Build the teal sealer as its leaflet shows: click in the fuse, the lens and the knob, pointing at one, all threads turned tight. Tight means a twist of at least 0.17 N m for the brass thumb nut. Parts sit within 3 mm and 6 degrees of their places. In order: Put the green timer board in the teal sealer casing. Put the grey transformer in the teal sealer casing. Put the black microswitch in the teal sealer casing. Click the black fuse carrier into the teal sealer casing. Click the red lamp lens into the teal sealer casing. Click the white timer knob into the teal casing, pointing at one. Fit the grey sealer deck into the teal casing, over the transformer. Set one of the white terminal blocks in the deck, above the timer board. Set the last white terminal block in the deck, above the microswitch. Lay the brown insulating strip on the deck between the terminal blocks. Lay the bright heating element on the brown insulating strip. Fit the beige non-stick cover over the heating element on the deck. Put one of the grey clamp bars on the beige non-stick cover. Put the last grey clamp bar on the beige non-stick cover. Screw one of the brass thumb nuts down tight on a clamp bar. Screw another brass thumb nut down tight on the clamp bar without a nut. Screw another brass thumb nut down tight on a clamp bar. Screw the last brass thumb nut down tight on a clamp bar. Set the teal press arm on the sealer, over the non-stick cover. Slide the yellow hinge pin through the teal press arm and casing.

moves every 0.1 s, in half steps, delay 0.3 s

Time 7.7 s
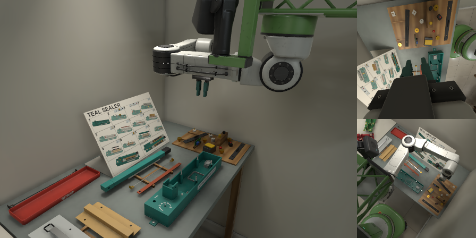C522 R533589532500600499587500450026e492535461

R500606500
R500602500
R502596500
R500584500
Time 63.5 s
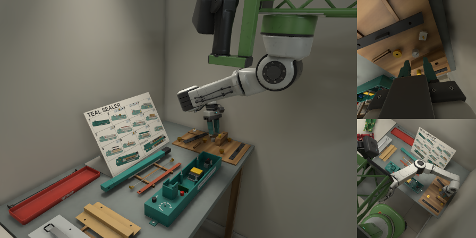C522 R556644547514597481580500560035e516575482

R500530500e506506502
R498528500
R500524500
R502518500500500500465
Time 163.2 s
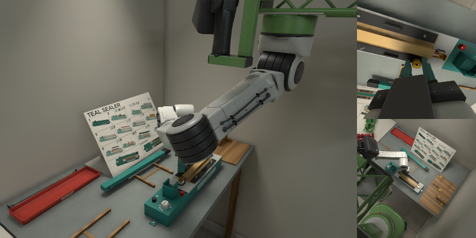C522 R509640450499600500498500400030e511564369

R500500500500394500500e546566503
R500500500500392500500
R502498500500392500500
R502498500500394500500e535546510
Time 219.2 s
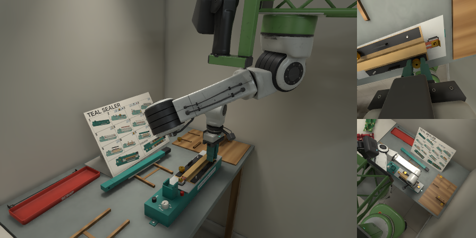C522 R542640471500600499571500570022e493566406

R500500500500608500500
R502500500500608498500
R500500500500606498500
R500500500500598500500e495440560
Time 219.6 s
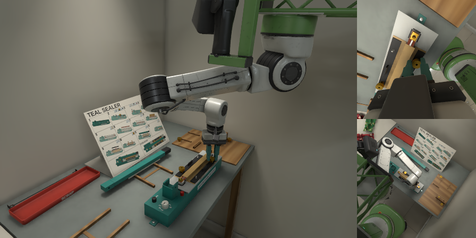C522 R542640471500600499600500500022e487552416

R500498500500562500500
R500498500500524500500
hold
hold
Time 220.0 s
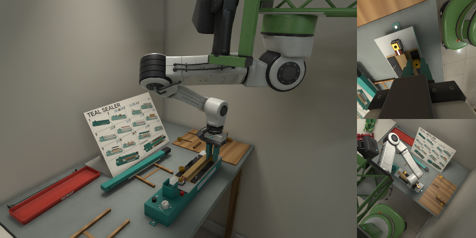C522 R542640471500600499574499433022e485539428

R500498500500542500500
R502498500500586500500
R502500500500606500500
R500500500500606498500e508464543
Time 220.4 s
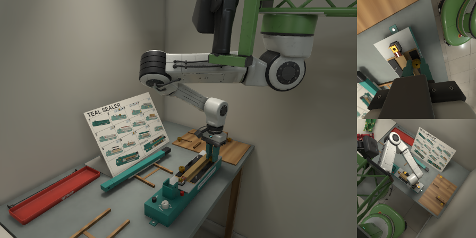C522 R542640471500600499569499428022e485537430

R500498500500606498500e505490514
R500498500500606500500e500500500
R500498500500606500500e500500500
R500498500500606500500e498500496
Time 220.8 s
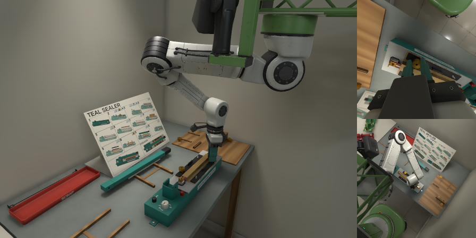C522 R542640471500600499500499400022e486528441

R500498500500608498500e502494504
R500498500500608498500e502494504
R502498500500606498500e500498500
R502498500502606498500e500502496
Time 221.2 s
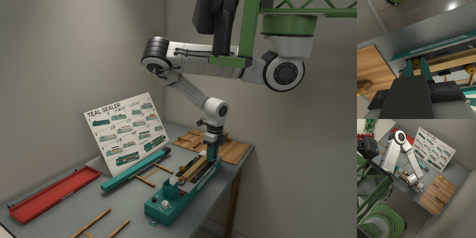C522 R542640471500600499429499429022e486528441

R502498500502606498500e502500500
R500498500500606498500e507480522
R502500500500606498500
R502500500500600498510
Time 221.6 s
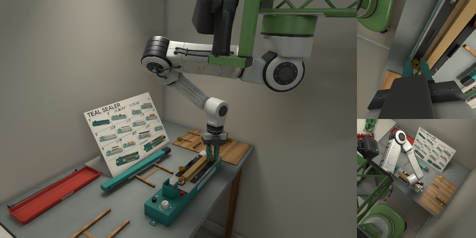C522 R542640471500600499400500500022e486528441

R502498500500564498508
R502498500500524500500
hold
R500500500
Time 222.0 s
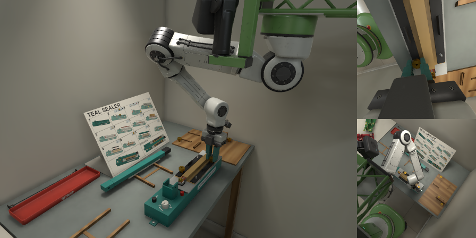C522 R542640471500600500425500567022e489521450

hold
hold
hold
hold
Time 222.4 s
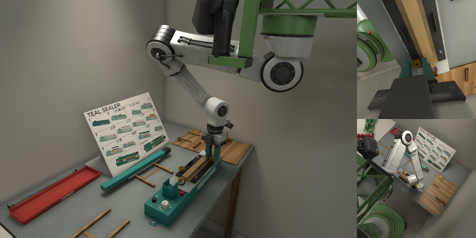C522 R542640471500600500428500570030e490520453

R500500500500456500500
R500500500500414500500
R500500500500396500500
R500500500500394500500
R500500500500392500500
R500500500500394502500
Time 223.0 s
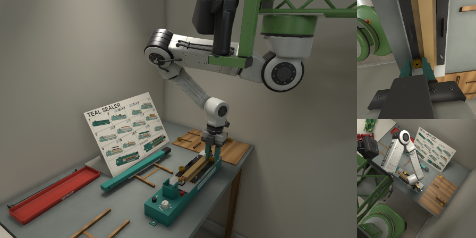C522 R542640470500600499411500545030e488524447

R500500500500394502500
R500498500500394500500
R500498500500394500500e510568432
R500500500500394502500
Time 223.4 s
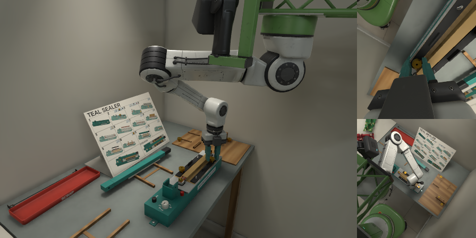C522 R542640471500600499405500469030e485536432

R500502500500394502500
R500500500500394502500
R500500500500394502500
R502500500500394500500
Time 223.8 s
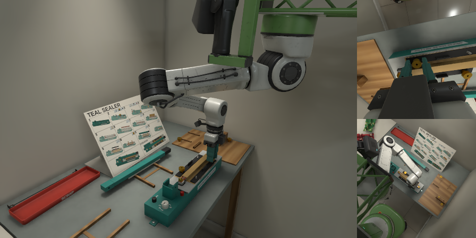C522 R542640471501600499455500411030e487550418

R502500500500394500500
R500498500500400502500
R500500500500436502500
hold
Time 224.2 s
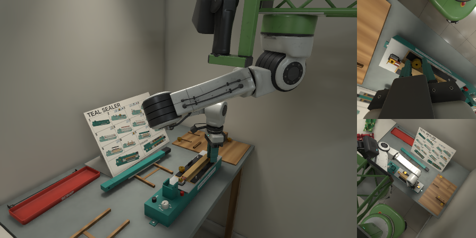C522 R542640471501600500531499405030e492564407

hold
hold
R500498500500456500500
R500498500500412500500
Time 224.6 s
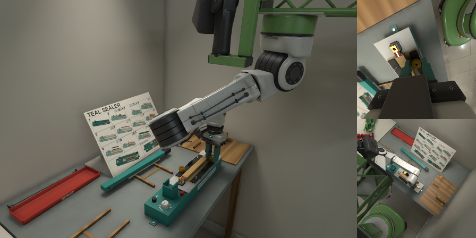C522 R542640471500600500572500430030e497573402

R502500500500396500500
R500500500500394500500
R500500500500394500500e539546484
R500500500498394500500e512516497
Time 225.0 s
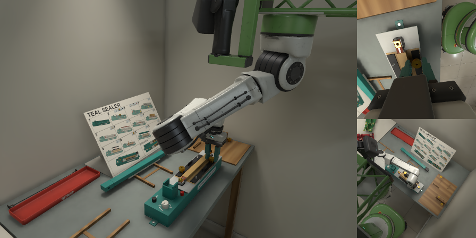C522 R542640471500600500590500456030e502579399

R500500500498394500500e504506502
R500500500500394500500e504502500
R502500500500394502500e500500500
R500498500500392502500e496496504
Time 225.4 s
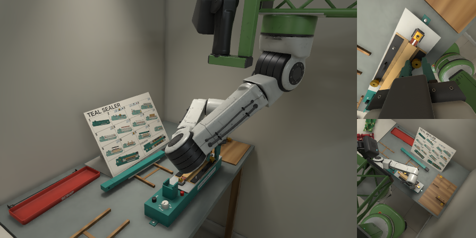C522 R542640471500600500595500531030e509588395

R500498500500392500500e504504500
R500500500500394500500e506506498
R502500500500394500500e502502500
R500500500500394500500e504504498
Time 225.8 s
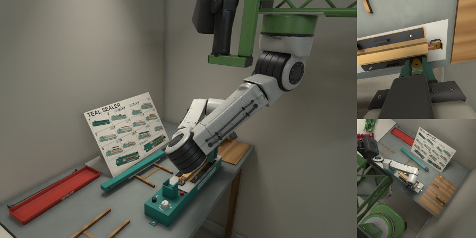C522 R542640471500600499545501589030e510588395

R500500500500392500500e506506496
R500500500500400500484e522522493
R500500500500436500500
hold
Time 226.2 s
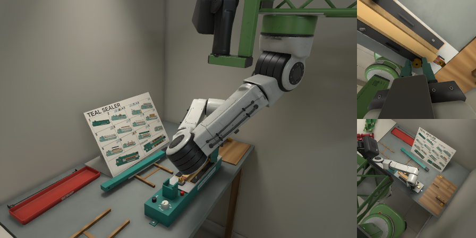C522 R542640471500600500469501595030e511589395

hold
hold
hold
hold
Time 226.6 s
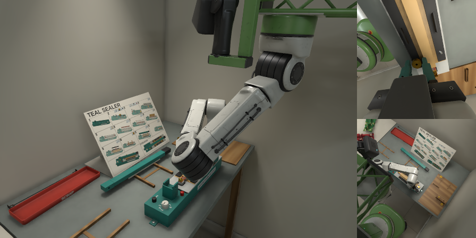C522 R542640471501600500428501570030e514593393

hold
hold
R500500500500544500500
R500500500500588500500e443442519
R500500500500606500500
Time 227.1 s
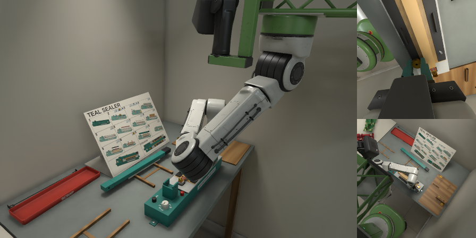C522 R542640471501600500428501570022e514593394

R500500500500606500500
R500500500500606500500e446428535
R500500500500606500500
R500500500500606500500
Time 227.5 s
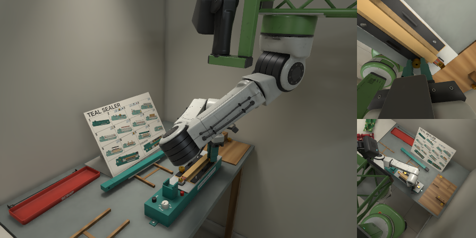C522 R542640471501600500481501598022e505584397

R500500500500606500500e459430544
R500500500500606500500
R500500500500606500500
R500500500500606500500e473432553
